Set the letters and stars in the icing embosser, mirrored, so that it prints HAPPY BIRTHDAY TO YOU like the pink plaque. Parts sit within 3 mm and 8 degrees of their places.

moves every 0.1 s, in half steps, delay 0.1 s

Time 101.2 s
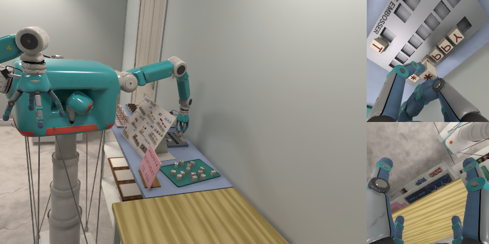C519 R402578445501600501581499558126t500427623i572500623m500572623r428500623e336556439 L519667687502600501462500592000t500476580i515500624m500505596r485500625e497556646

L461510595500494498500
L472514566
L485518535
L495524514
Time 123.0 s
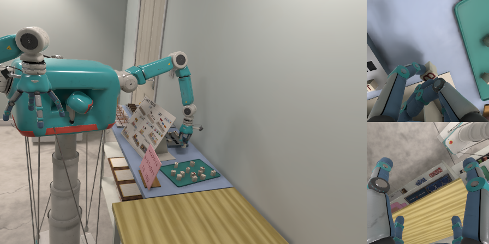C519 R402578445501600501581499558126t500427623i572500623m500572623r428500623e336556439 L524667637500600499585500447000t500476580i513500623m500505596r487500624e497547641

L473502596500406498500
L472506590500412498500
L473510578500422500500
L481516552500448500500
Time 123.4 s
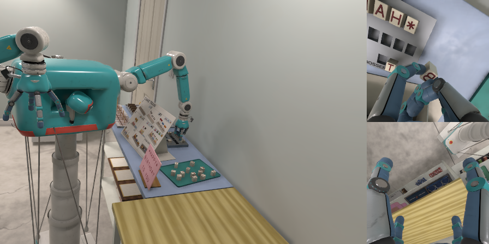C519 R402578445501600501581499558126t500427623i572500623m500572623r428500623e336556439 L519668657502600499599499515000t500476580i513500623m500505596r487500624e495548644

L489520527500472500500
L495526512500488500500
L498526504
L500516500
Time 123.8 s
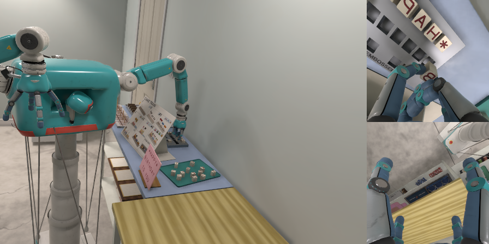C519 R402578445501600501581499558126t500427623i572500623m500572623r428500623e336556439 L516673665502600500591499541000t500476579i513500623m500505596r487500624e496553645

L500504500
hold
hold
hold
L500500502496500502500
